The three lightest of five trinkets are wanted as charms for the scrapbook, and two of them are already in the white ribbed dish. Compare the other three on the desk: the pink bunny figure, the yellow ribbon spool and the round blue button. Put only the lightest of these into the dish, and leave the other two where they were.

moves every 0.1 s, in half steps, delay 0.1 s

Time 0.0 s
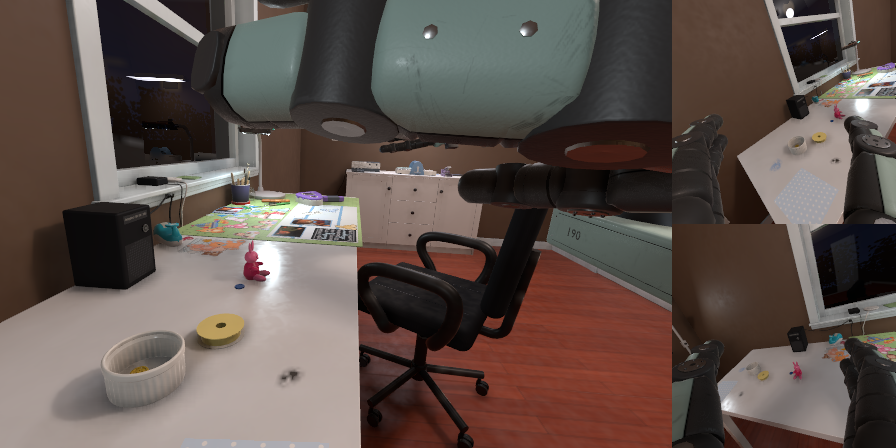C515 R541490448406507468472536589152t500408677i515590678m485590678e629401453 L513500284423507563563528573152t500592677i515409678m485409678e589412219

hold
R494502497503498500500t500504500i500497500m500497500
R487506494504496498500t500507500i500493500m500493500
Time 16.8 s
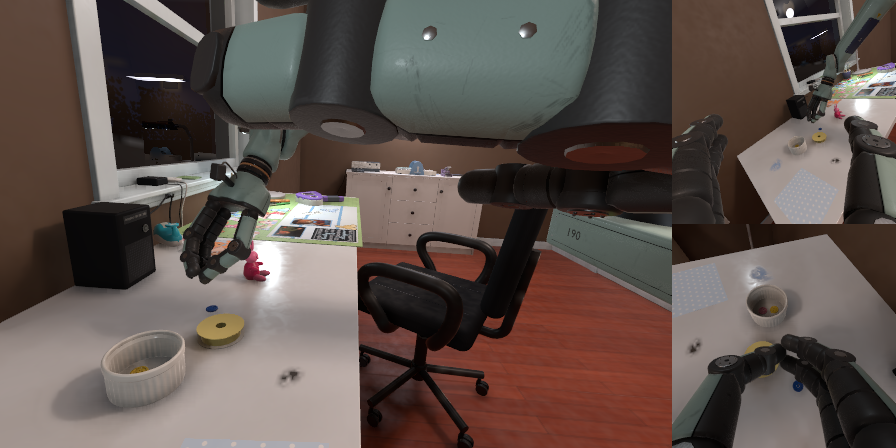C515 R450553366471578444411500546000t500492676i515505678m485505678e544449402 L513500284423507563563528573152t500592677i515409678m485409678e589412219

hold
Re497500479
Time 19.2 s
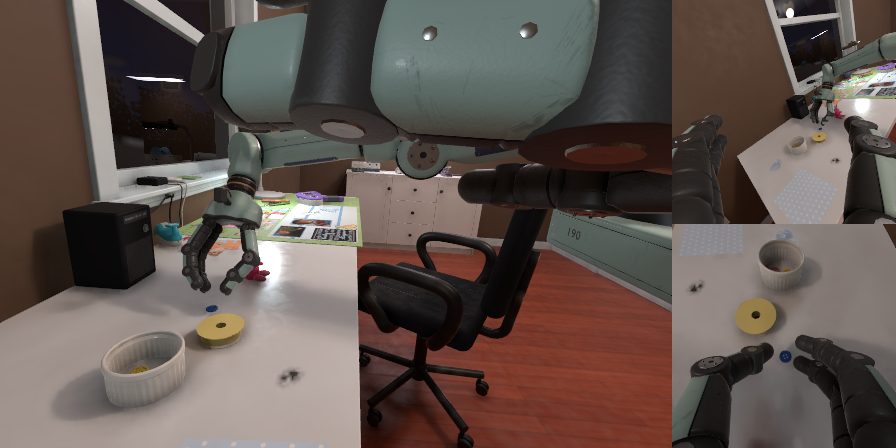C515 R449565379491581442401500516026t500475677i515524678m485524678e543504407 L513500284423507563563528573152t500592677i515409678m485409678e589412219

hold
hold
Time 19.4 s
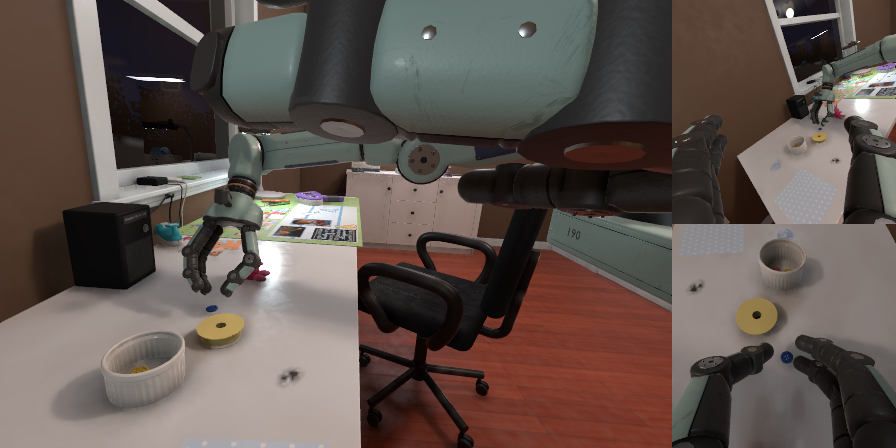C515 R449565379491581442401500516026t500475677i515524678m485524678e543504407 L513500284423507563563528573152t500592677i515409678m485409678e589412219

hold
R500500500500500500500
R499500499
R497500500
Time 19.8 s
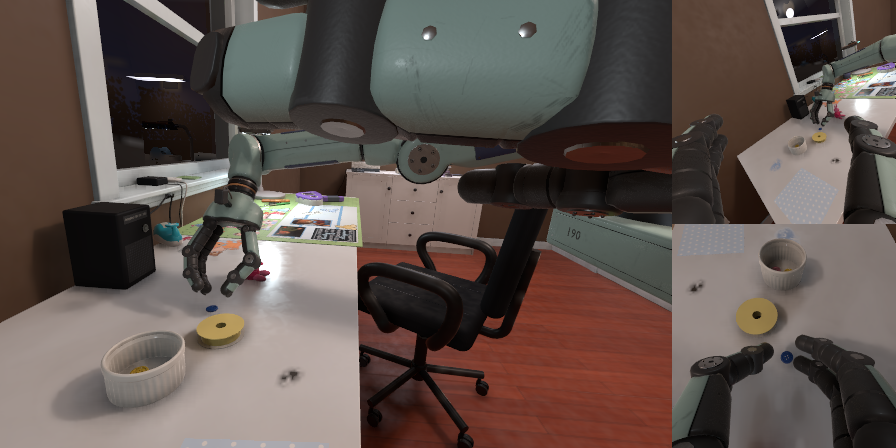C515 R449565379491581442401500516026t500475677i515524678m485524678e543503407 L513500284423507563563528573152t500592677i515409678m485409678e589412219

R496500502
Re488454495
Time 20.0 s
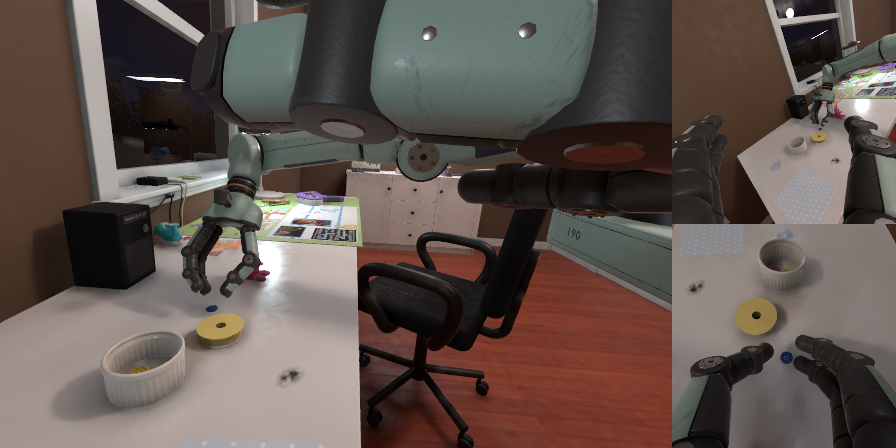C515 R449565380491581442401500516026t500475677i515524678m485524678e542500407 L513500284423507563563528573152t500592677i515409678m485409678e589412219

R499500499e490452493
R500500497e491456495
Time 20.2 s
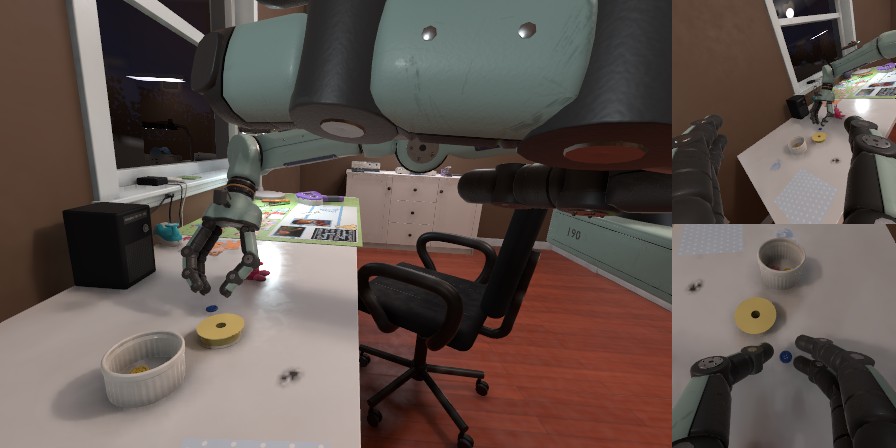C515 R448565379491581442401500516026t500475677i515524678m485524678e541495406 L513500284423507563563528573152t500592677i515409678m485409678e589412219

R501500496e494458492
R504500496e497452492
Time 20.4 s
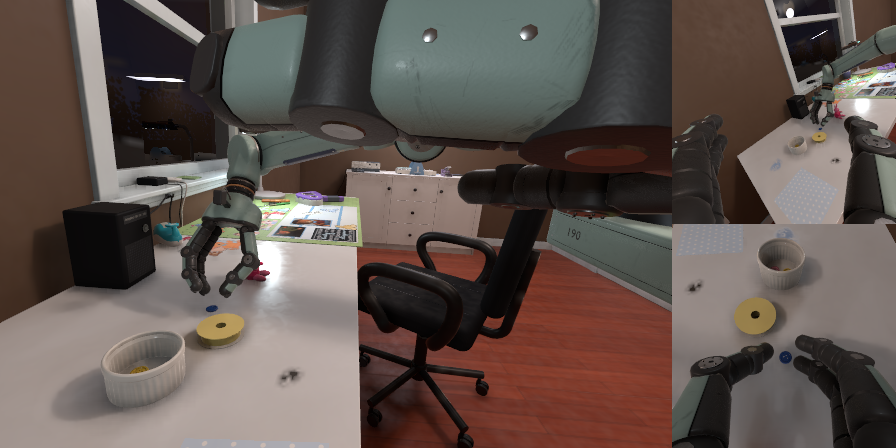C515 R449566379491581442401500516026t500475677i515524678m485524678e541490406 L513500284423507563563528573152t500592677i515409678m485409678e589412219

R507500495
R508498494
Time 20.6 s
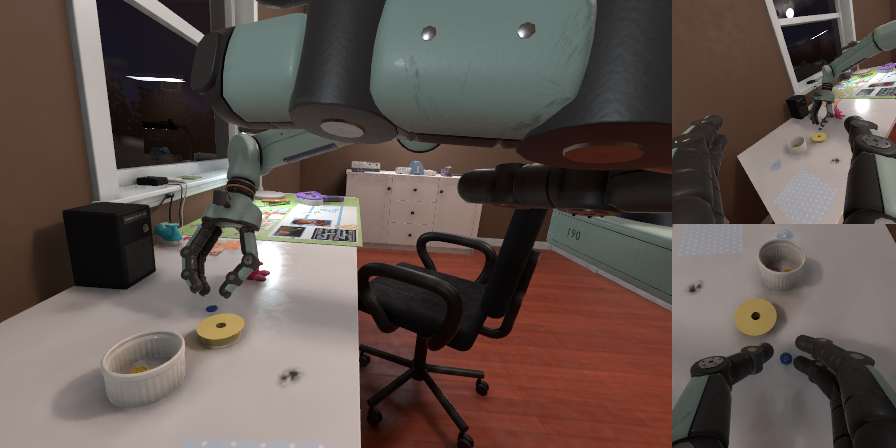C515 R449566379491581442401500516026t500475677i515524678m485524678e540486405 L513500284423507563563528573152t500592677i515409678m485409678e589412219

R511500494
R512500492
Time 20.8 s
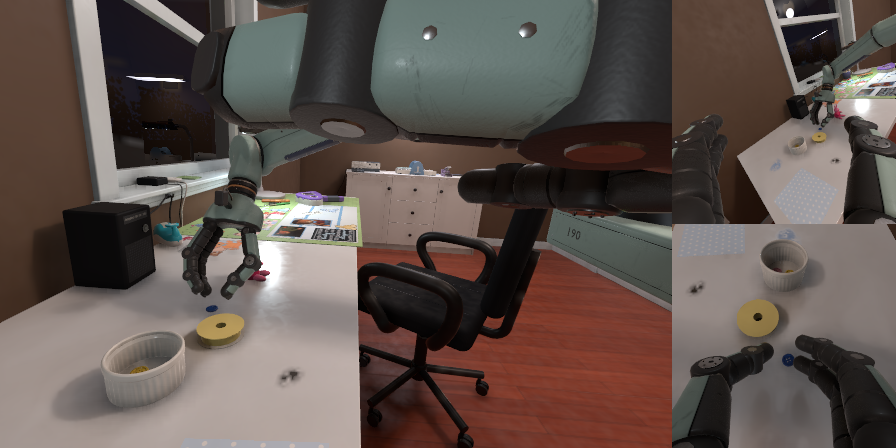C515 R450565378491581442401500516026t500475677i515524678m485524678e540481404 L513500284423507563563528573152t500592677i515409678m485409678e589412219

R512498492
R511498494
